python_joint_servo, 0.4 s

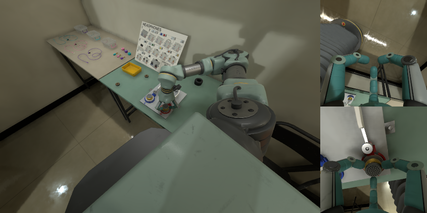R joints 61 70 -79 131 -140 101 64, 335 -319 36, -1 0 -100, -83 56 1, 43, tips 0 -30 131, 25 14 132, -27 15 132. L joints 75 80 -60 134 -127 128 73, 314 370 200, 0 0 -100, 42 91 0, 22, tips 0 19 133, 17 -10 132, -17 -9 133. Torso joints 358. Base. Head -41 55. Camera 78 -47 582, 42 -37 -82, -66 -75 0
right.servo_j([1.063, 1.215, -1.386, 2.292, -2.439, 1.766, 1.121])
right.gripper.move(0.043)
right.move_thumb(0.000, -0.030, 0.131)
right.move_index(0.025, 0.014, 0.132)
right.move_middle(-0.027, 0.015, 0.132)
left.servo_j([1.301, 1.399, -1.047, 2.344, -2.222, 2.236, 1.281])
left.gripper.move(0.022)
left.move_thumb(0.000, 0.019, 0.133)
left.move_index(0.017, -0.010, 0.132)
left.move_middle(-0.017, -0.009, 0.133)
torso.move(0.358)
base.move(0.000, 0.000, 0.000)
head.move(-0.718, 0.967)

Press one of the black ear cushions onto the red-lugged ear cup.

right.servo_j([1.093, 1.223, -1.374, 2.310, -2.420, 1.799, 1.110])
right.gripper.move(0.044)
right.move_thumb(0.000, -0.030, 0.132)
right.move_index(0.026, 0.015, 0.132)
right.move_middle(-0.026, 0.015, 0.132)
left.move_thumb(0.000, 0.018, 0.133)
left.move_middle(-0.016, -0.009, 0.133)
head.move(-0.716, 0.967)
